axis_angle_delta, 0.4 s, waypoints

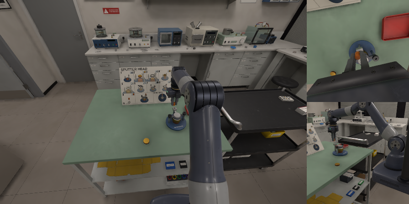R 648 44 139, 0 0 -100, 27 -96 0, 16. Base. Head 2 40. Camera 26 157 674, 76 3 -65, 4 -100 0

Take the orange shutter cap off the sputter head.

position: 2.8 5.1 -6.0; rotation: -0.48 -0.57 -0.66 0.5; gripper: 1.0
base: 0.0 0.0 0.0
